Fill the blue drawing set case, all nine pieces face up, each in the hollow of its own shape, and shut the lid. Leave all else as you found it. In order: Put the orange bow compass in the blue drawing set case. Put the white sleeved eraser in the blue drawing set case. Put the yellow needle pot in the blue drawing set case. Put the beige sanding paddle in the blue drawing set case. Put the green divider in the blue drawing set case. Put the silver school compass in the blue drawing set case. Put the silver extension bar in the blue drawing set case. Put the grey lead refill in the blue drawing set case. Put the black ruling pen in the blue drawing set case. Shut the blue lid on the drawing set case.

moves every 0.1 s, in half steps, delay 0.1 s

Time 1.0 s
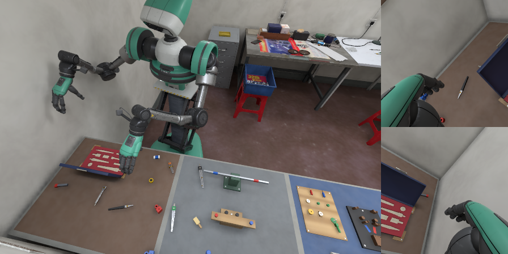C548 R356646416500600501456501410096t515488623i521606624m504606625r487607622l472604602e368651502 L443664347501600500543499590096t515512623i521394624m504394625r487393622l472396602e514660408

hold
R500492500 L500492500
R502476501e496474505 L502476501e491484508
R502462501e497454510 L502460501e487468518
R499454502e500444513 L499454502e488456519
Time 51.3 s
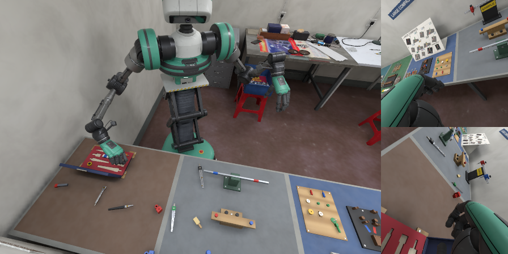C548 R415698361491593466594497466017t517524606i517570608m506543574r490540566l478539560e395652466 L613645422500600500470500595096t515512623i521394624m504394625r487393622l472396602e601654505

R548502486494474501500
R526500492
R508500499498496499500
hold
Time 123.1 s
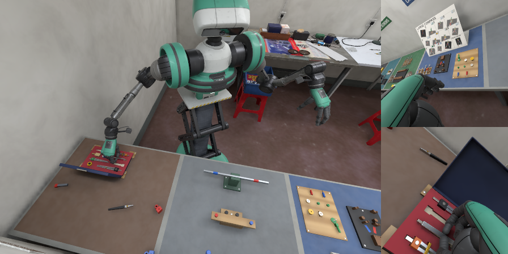C548 R401717379503600500485500401000t517535606i519555608m506545564r490543557l478542552e440642472 L652645399500600500460500592096t515512623i521394624m504394625r487393622l472396602e631655480

hold
hold
R500494500500498500500
R498488499500494500500
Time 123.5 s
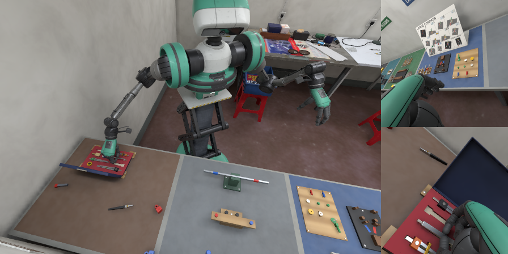C548 R401717379503600500485500401000t517535606i519555608m506545564r490543557l478542552e440642472 L652645399500600500460500592096t515512623i521394624m504394625r487393622l472396602e631655480

R498492499
R499500502
Rt501503499i501496498
hold
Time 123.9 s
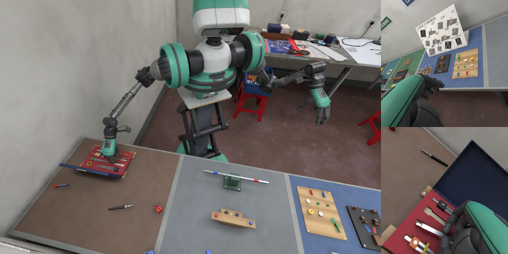C548 R400716379503600500487500401000t516536605i519555609m506545564r490543557l478542552e439641472 L651645399500600500460500592096t515512623i521394624m504394625r487393622l472396602e631655480

hold
R502500501500520500500
R503500502500538500500
R504498501499530502500
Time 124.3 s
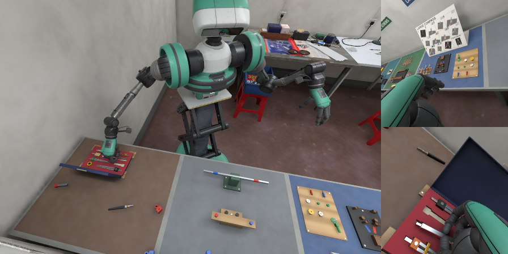C548 R401716379503600500478500403000t517536605i519555609m506545564r490543557l478542552e441641473 L651645398500600500460500592096t515512623i521394624m504394625r487393622l472396602e631655480

hold
hold
R498500499
hold
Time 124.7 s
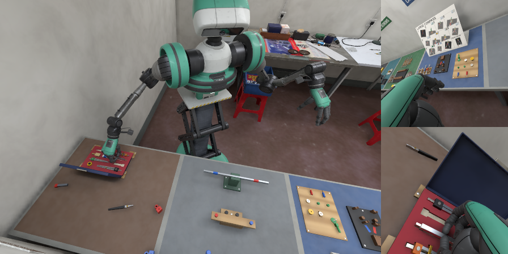C548 R401716379502600499469500405000t517536605i519555609m506545564r490543557l478542552e445644474 L651645399500600500460500592096t515512623i521394624m504394625r487393622l472396602e631655480

hold
R501500498500498500500
R501504498
R500506500
R500506500
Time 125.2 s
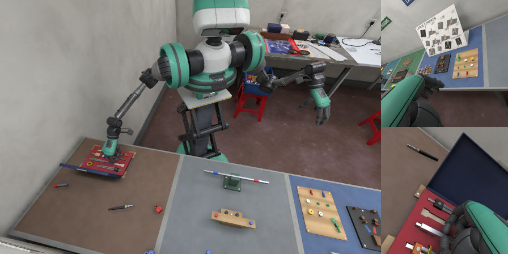C548 R401717379502600499470500405000t517536605i519555609m506545564r490543557l478542552e444644473 L651645399500600500460500592096t515512623i521394624m504394625r487393622l472396602e631655480

R500504500
Ri501496497
hold
hold
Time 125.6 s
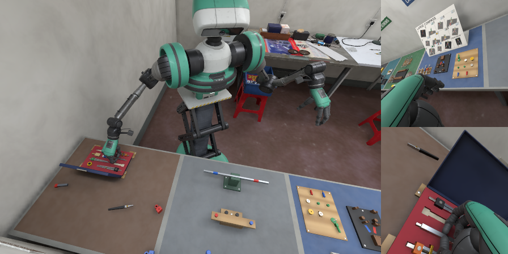C548 R401718379502600499470500405000t517536605i519555609m506545564r490543557l478542552e444644473 L651645399500600500460500592096t515512623i521394624m504394625r487393622l472396602e631655480

Rt501502500i500498499
Rt500501500i500500501
Rt500499500i500501500
R500500500t500498500i500502500
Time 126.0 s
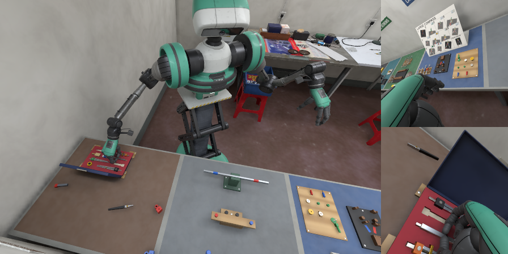C548 R401718379502600499470500405000t517536606i519555609m506545564r490543557l478542552e444644473 L651645399500600500460500592096t515512623i521394624m504394625r487393622l472396602e631655480

Rt500497500i500503500
Rt500496501i499506500m500499504r500499502l501498502
Rt501498500m500500506r500500504l500499503
Ri499503499m500500506r500499504l501498505
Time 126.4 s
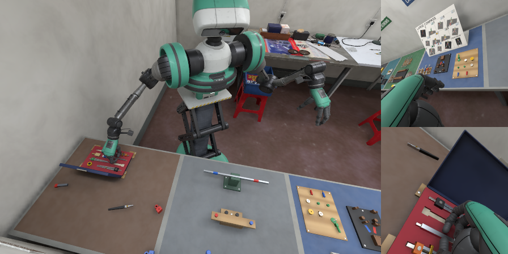C548 R401718379502600499470500405003t517533606i519558609m506544565r490542557l478541552e444644473 L651645399500600500460500592096t515512623i521394624m504394625r487393622l472396602e631655480

Rm500500506
Rm500499505r500498504l500500502
Rm500500502r500499504l500500502
Rm500500502r500499503l501499502
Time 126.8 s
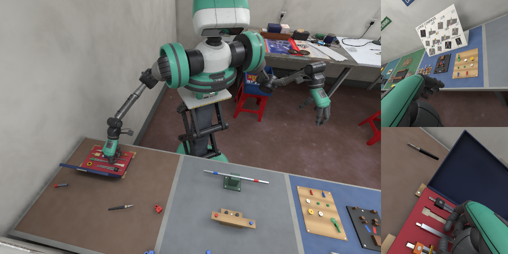C548 R401718379502600499470500405005t518533606i518561608m506544573r490541562l478540557e444644473 L651645399500600500460500592096t515512623i521394624m504394625r487393622l472396602e631655480

Rr500500502l501499503
hold
Rr500500501
R500486497
R499462494
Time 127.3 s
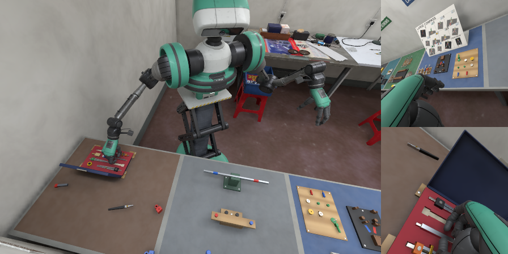C548 R401718379502600499470500405005t518533606i518561608m506544574r490540566l479539560e444644473 L651645399500600500460500592096t515512623i521394624m504394625r487393622l472396602e631655480

R502434484500502500500
R504410471502504501500
R502396454502504501500t500494502i499506500
R501392438502504501500e471506466
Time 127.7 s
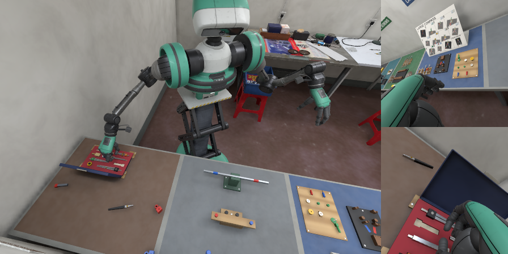C548 R401705375501600499468500405005t518533606i518561608m506544574r490540566l479539560e442642474 L651645399500600500460500592096t515512623i521394624m504394625r487393622l472396602e631655480

R498398426t499495501e468522443
R491408416500502503500t500498499e452516427
R482428404500502503500e437500413
R474450391502502504500t500500499
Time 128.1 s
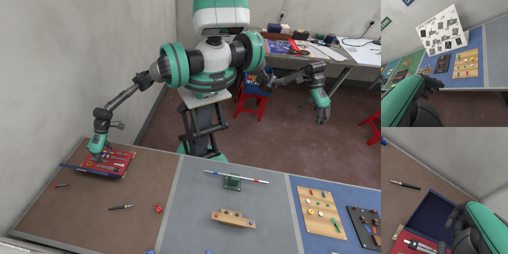C548 R401683360500600500466500406014t517527607i517567608m506544574r490540566l479539560e434644463 L651645399500600500460500592096t515512623i521394624m504394625r487393622l472396602e631654480

R465476384502500504500
R459502382500496503500
R455522384499494504500
R454538388499494504500
